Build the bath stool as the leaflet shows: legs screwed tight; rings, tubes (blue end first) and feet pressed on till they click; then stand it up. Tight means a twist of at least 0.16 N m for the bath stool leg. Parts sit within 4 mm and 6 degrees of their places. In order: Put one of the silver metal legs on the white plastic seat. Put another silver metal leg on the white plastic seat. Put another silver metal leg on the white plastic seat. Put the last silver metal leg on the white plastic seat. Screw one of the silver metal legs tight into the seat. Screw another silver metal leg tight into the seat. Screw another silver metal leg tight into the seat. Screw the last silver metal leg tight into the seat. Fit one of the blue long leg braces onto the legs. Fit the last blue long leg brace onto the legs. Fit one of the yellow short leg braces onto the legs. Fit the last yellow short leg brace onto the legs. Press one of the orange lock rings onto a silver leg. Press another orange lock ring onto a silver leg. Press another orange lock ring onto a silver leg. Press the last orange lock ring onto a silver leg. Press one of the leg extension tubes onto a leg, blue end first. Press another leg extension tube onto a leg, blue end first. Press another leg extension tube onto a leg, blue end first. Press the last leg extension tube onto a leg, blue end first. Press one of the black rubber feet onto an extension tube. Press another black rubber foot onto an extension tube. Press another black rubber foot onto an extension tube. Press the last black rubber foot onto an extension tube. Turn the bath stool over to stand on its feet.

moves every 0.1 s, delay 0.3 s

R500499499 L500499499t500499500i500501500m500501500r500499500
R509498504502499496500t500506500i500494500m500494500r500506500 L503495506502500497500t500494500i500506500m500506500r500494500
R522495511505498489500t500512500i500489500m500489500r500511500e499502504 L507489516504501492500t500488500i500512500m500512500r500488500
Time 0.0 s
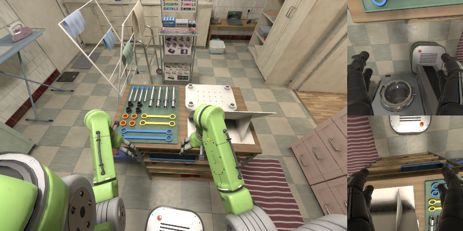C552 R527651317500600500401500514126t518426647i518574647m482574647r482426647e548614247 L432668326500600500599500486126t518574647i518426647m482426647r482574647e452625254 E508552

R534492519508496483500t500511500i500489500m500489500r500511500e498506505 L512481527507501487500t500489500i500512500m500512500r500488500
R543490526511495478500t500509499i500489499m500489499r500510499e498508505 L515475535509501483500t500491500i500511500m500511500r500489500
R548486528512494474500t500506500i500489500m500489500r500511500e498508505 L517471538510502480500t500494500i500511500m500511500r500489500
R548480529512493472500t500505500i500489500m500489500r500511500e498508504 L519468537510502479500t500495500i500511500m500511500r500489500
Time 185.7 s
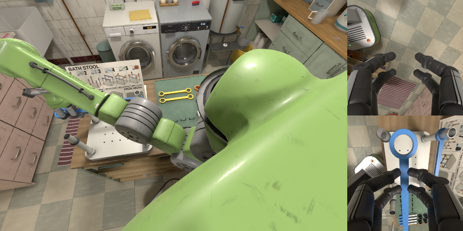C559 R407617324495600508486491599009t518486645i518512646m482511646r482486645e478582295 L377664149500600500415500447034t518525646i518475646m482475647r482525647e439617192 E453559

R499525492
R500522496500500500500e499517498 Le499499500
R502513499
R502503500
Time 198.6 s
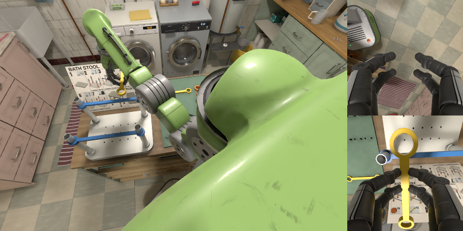C559 R438625376500600499401500486009t518487645i518512645m482512645r482487645e487586321 L377664149500600500415500447034t518525646i518475646m482475647r482525647e439618192 E453559

hold
B498501496
B492505483
B483509466
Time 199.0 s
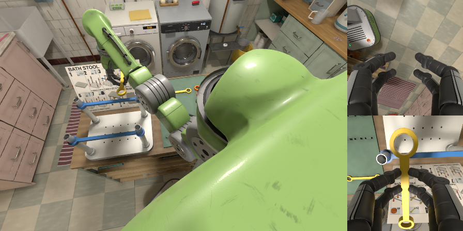C559 R438625376500600499401500486009t518487645i518512645m482512645r482487645e487586321 L377664149500600500415500447034t518525646i518475646m482475647r482525647e439618192 E453559

B475514451
B469517441
B466519436
B466519436
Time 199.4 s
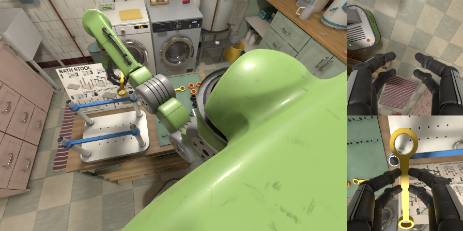C559 R438626375500600499401500486009t518487645i518512645m482512645r482487645e486585320 L378664148500600499415500447034t518525646i518475646m482475647r482525647e440618190 E453559

B470518441
B476514452
B484509466
B493504484
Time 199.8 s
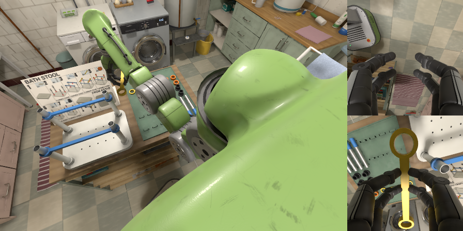C559 R437625376500600499401499486009t518487645i518512645m482512645r482487645e483586323 L376664149500600500415500447034t518525646i518475646m482475647r482525647e437618193 E453559

hold
hold
hold
hold
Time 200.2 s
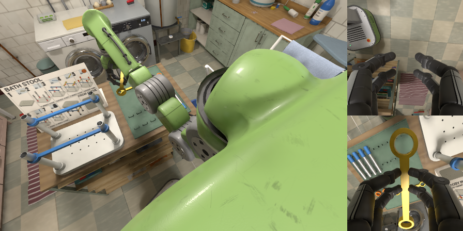C559 R437625376500600499401500486009t518487645i518512645m482512645r482487645e486586323 L377664150500600500415500447034t518525646i518475646m482475647r482525647e438618193 E453559

hold
hold
hold
hold
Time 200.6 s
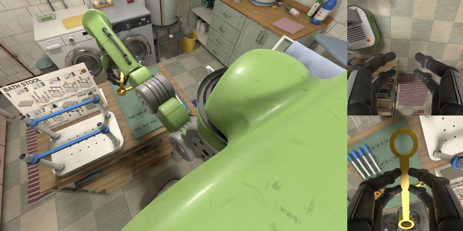C559 R438625375500600499401500486009t518487645i518512645m482512645r482487645e487586320 L377664148500600500415500447034t518525646i518475646m482475647r482525647e439618191 E453559

hold
E501500
E514498
E541493
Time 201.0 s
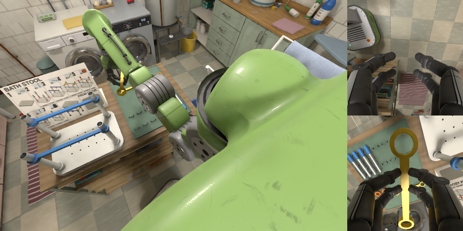C559 R438625376500600499401500486009t518487645i518512645m482512645r482487645e487586321 L377664149500600500415500447034t518525646i518475646m482475647r482525647e439618192 E453559

E575487
E602482
E613480
E604481
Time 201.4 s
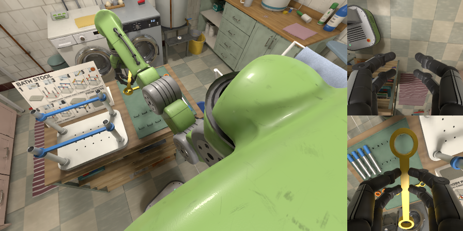C558 R451625381500600499400500496009t518487645i518512645m482512645r482487645e495586322 L369664160500600500411500455034t518525646i518475646m482475647r482525647e435618198 E458558

E577486
hold
hold
hold
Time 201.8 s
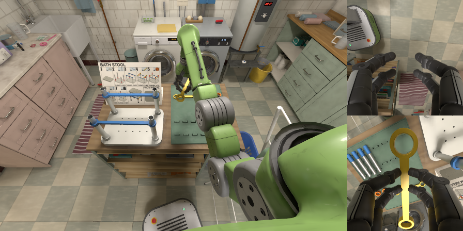C553 R522627386499600499409500541009t518487645i518512645m482512645r482487645e535587314 L351666225500600500400500499034t518525646i518475646m482475647r482525647e426619229 E485553

hold
hold
hold
hold
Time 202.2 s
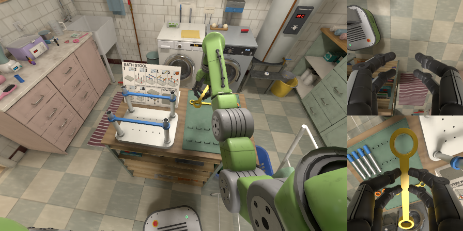C552 R537627382499600499413500550009t518487645i518512645m482512645r482487645e543588309 L351666240500600500400500509034t518525646i518475646m482475647r482525647e426620236 E490552

R486499494500497500500
R470499490500493500500
R457499486500491500500
R449499484500489500500
R445498484500488500500
R446499484500488501500
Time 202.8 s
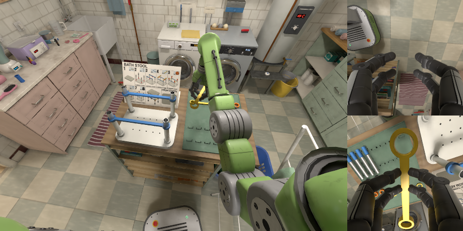C552 R531627381499600499411500545009t518487645i518512645m482512645r482487645e540588308 L350666240500600500400500509034t518525646i518475646m482475647r482525647e426620236 E490552

R451501485500489501500t500528484r500540474e478504496 Le500499500
R459504487500490501500
R472510491500492501500
R485515494500495501500
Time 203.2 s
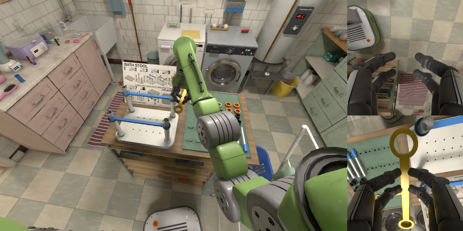C552 R508627374500600500404500529009t518487645i518512645m482512645r482487645e530587304 L351666240500600500400500509034t518525646i518475646m482475647r482525647e426620237 E491552

R495520496e498510496
R500519498501499501500
R502512499
R502504499500500500500
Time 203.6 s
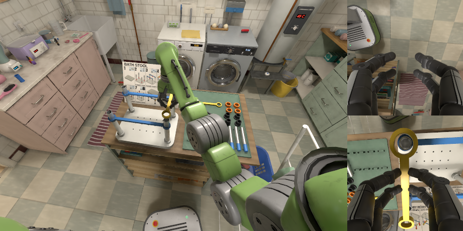C552 R494631370500600499402500518009t518487645i518512645m482512645r482487645e525591303 L351666240500600500400500509034t518525646i518475646m482475647r482525647e426619237 E491552

hold
hold
hold
hold
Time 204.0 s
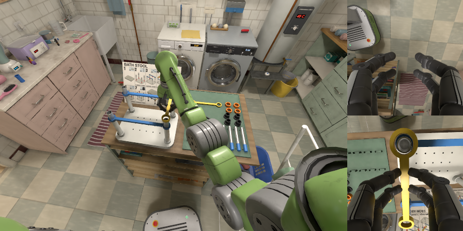C552 R493637370499600500401499517009t518487645i518512645m482512645r482487645e524594302 L351666240500600500400500509034t518525646i518475646m482475647r482525647e426619237 E491552

hold
R502498499
hold
R502499499
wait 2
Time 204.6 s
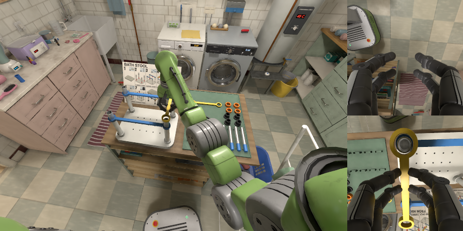C552 R494637370499600499401499517009t518487645i518512645m482512645r482487645e525594302 L351666240500600500400500509034t518525646i518475646m482475647r482525647e426619237 E491552

R500502499
R500504500
R501504500
R501503499
R501505499
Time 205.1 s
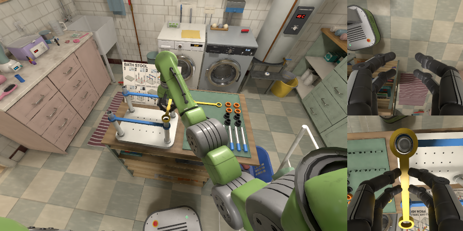C552 R493638371499600499401499517009t518487645i518512645m482512645r482487645e524594302 L351666240500600500400500509034t518525646i518475646m482475647r482525647e426619237 E491552

R501507499
R502507499
R502506499
hold
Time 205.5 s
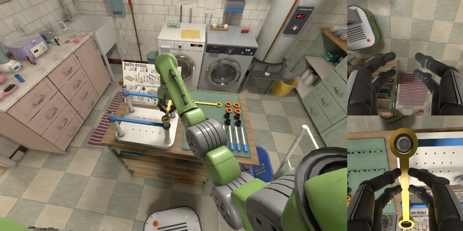C552 R493640371499600499401499517009t518487645i518512645m482512645r482487645e524595302 L351666240500600500400500509034t518525646i518475646m482475647r482525647e426619236 E491552

hold
hold
R501507498
R501515499
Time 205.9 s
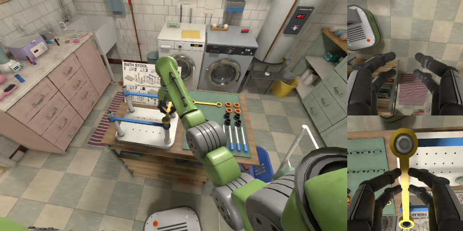C552 R494642371499600499401499517009t518487645i518512645m482512645r482487645e525597302 L351666240500600500400500509034t518525646i518475646m482475647r482525647e426619236 E491552

R501518499
R502515499
R502509499
R501502499
hold
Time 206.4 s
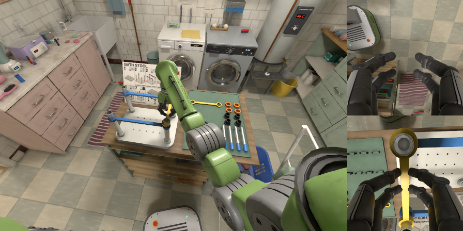C552 R493648371499600499401499517009t518487645i518512645m482512645r482487645e525600302 L351666240500600500400500509034t518525646i518475646m482475647r482525647e426619237 E491552

hold
Rt500522489i500468481m500469482r500531482
Rt500508497i500488495m500488495r500512495
Rt500499500i500500501m500500501r500500501
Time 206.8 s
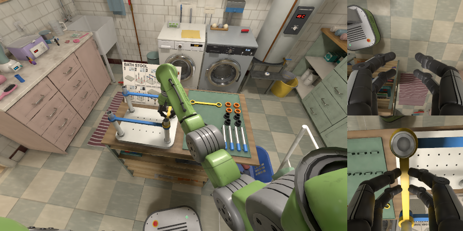C552 R493650371499600499401499517009t518487645i518512645m482512645r482487645e525602301 L351666240500600500400500509034t518525646i518475646m482475647r482525647e426619236 E491552

Rt500499500i500501500m500501500r500499500
Rt500499500i500501500m500501500r500499500
Rt500499499i500502499m500502499r500499499
Rt500498499r500498499
hold
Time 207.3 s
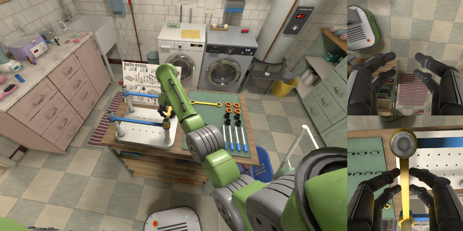C552 R493650371499600500401499517014t518484646i518515646m482515646r482485646e525602301 L351666240500600500400500509034t518525646i518475646m482475647r482525647e426619236 E491552

R502498499t500499500r500499500
R502489499t500499501i500502501m500502501r500498501
R501478499t500499501i500503501m500503501
R501472499t500499501
R501471499r500499500
R501474499t500499500
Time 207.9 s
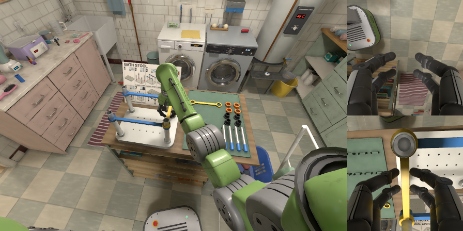C552 R494648371499600500401499517018t518482645i518516646m482516646r482483646e525601301 L351666240500600500400500509034t518525646i518475646m482475647r482525647e426619236 E491552

R501480499t500499500i500501500m500501500r500499500
R501489499
hold
hold
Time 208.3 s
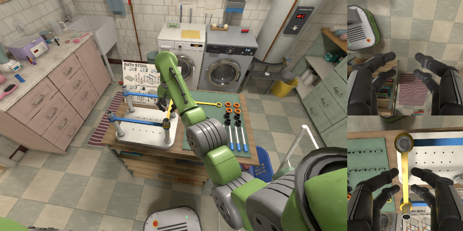C552 R493636371499600500401499517021t518481646i518519647m482519646r482481646e524592302 L351666240500600500400500509034t518525646i518475646m482475647r482525647e426619237 E491552

B501500501
B506500509
B516500525
B527501542
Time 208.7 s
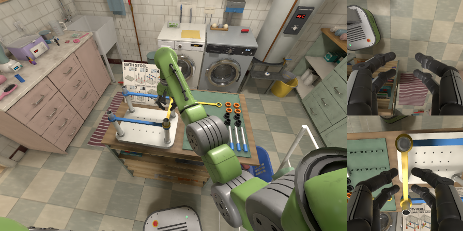C552 R493634371499600500401499517023t518481646i518519647m482519647r482481646e524591303 L351666240500600500400500509034t518525646i518475646m482475647r482525647e426619237 E491552

B535502554
R499503506 B541503562
B543503566
B541503564
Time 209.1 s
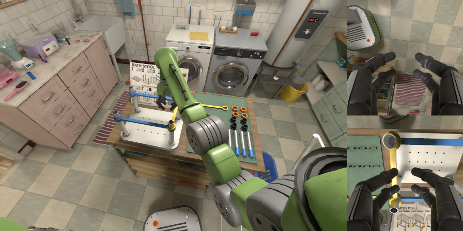C552 R493633372499600500401499517023t518481646i518519647m482519647r482481646e521591308 L350666241500600500400500509034t518525646i518475646m482475647r482525647e424619239 E490552

B536502556
B528501544
B518501528
B507501511
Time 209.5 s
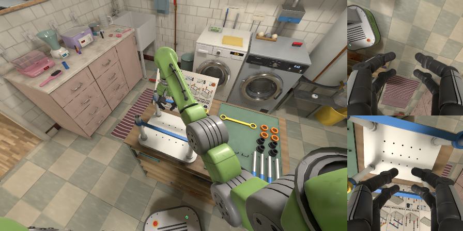C552 R493635370499600499401499517023t518481646i518519647m482519647r482481646e524591301 L351666240500600499400500509034t518525646i518475646m482475647r482525647e426619235 E491552

hold
hold
hold
hold
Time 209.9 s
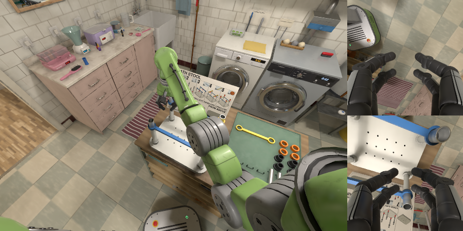C552 R494634369500600499401500517023t518481646i518519647m482519647r482481646e525591300 L351666239500600500400500509034t518525646i518475646m482475647r482525647e427619235 E491552

hold
hold
hold
hold
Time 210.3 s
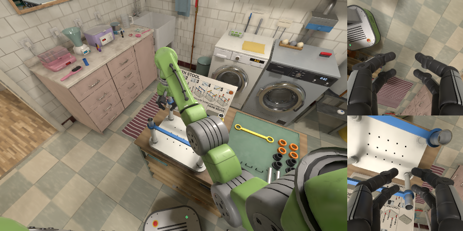C552 R493634371499600500401499517023t518481646i518519647m482519647r482481646e524591304 L351666240500600500400500509034t518525646i518475646m482475647r482525647e426619237 E490552

R505499498500501500500t500499500i500501500m500501500r500499500
R518502503500507501500
R531505508499513501500
R537507509499515501500
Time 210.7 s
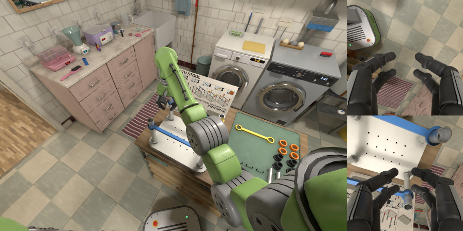C552 R494634371499600499401499517023t518481646i518519647m482519647r482481646e525591302 L351666240500600500400500509034t518525646i518475646m482475647r482525647e426619236 E491552

R538507509499515501500
R541507510500517501500
R545508510500519500500
R552509511500522500500
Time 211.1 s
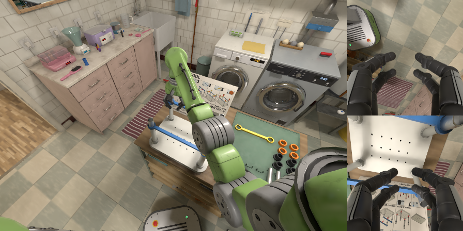C552 R506637374498600498406498535024t518480646i518520647m482520647r482480646e532592304 L351666240500600500400500509034t518525646i518475646m482475647r482525647e426619237 E491552

R557511513500524501500e524505507
R560512514500524501500e525507509 Le500500500
R558513513500523500500e524507509 Le500498500
R552513509500522500500 L501499500
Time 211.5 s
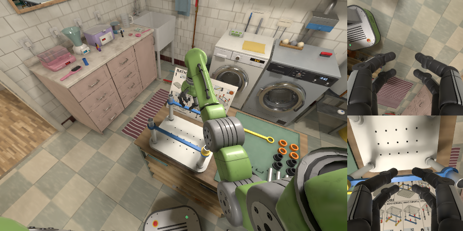C552 R523640379497600499419498558024t518480646i518520647m482520647r482480646e538593305 L351666240500600500400500509034t518525646i518475646m482475647r482525647e426619237 E491552

R546513506501519500500
R540513503501517499500
R538513501501516499500
R543518498501518499500
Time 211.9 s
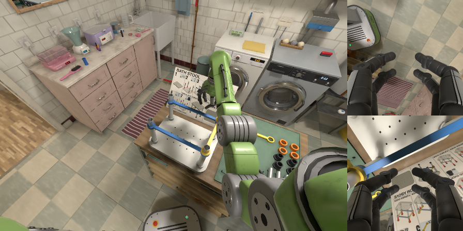C552 R550646384494600499447498585024t518480646i518520647m482520647r482480646e551595308 L350665240500600500400500509034t518525646i518475646m482475647r482525647e426618236 E491552

R550523495501521499500
R554526493502522499500
R555527491502522499500
R554528489502522499500
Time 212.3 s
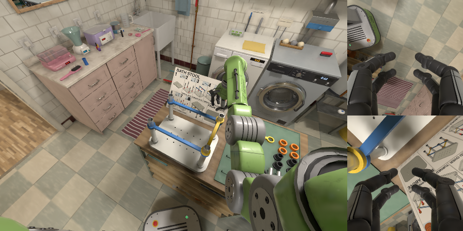C552 R566652385495600501468498595024t518480646i518520647m482520647r482480646e557597309 L351665240500600500400500509034t518525646i518475646m482475647r482525647e426618237 E491552

R553527489502522498500
R553528488502521498500
R552527488502521498500
R550526489501520497500
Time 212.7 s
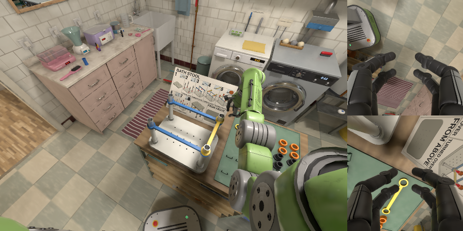C552 R592665381497600504505496600024t518480646i518520647m482520647r482480646e568603306 L350665240500600500400500509034t518525646i518475646m482475647r482525647e426618236 E491552

R546524490501518497500
R537519492502514498500
R526513493502510498500
R513507496501506498500
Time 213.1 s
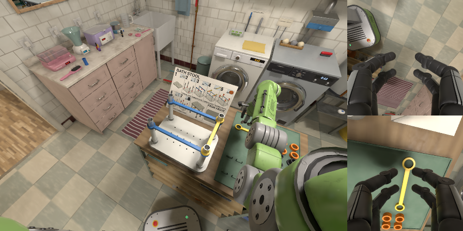C552 R615677377501600505535495593024t518480646i518520647m482520647r482480646e578605307 L350665240500600500400500509034t518525646i518475646m482475647r482525647e426618237 E491552

hold
R499499499
hold
hold
